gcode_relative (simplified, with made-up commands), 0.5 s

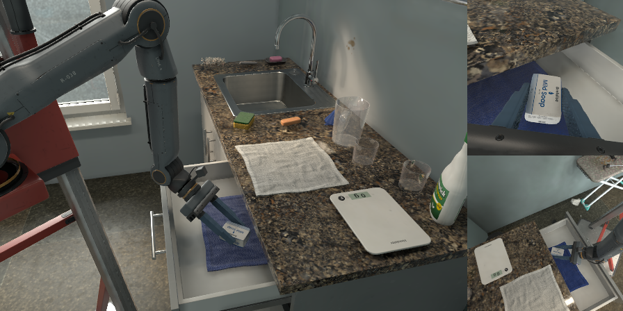R 280 464 846, 79 22 -57, 26 -97 -1, 55. Camera 764 -89 1596, -56 63 -55, 75 66 0

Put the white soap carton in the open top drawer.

G91 G1 X34.9 Y9.5 Z-36.0 A0.0 B0.0 C0.0 S52.8
